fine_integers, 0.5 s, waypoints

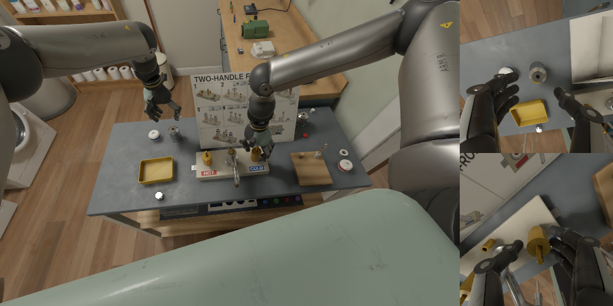R 450 -217 85, -4 -4 -100, -67 -74 6, 44, tips 0 -31 145, 23 29 146, 0 30 147, -23 29 146. L 672 82 142, 1 0 -100, -44 -90 0, 58, tips 0 39 145, 23 -37 146, 0 -37 147, -23 -37 146. Base. Head -16 58. Camera 123 -20 670, 51 -14 -85, -27 -96 0
44993,-21686,8520,28787,-11180,-404,4361,0,-3128,14502,2303,2861,14610,0,3004,14697,-2303,2881,14610,67199,8187,14195,30594,-7100,179,5823,0,3890,14519,2303,-3716,14648,0,-3703,14657,-2303,-3716,14648,0,0,0,-2784,10124

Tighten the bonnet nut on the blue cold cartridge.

44583,-21630,8476,30163,6851,62,4377,0,-3141,14496,2303,2860,14597,0,3049,14691,-2303,2989,14595,67205,8236,14186,30693,-6883,184,5818,0,3930,14521,2303,-3700,14667,0,-3655,14675,-2303,-3700,14667,-45,-5,1,-2763,10115
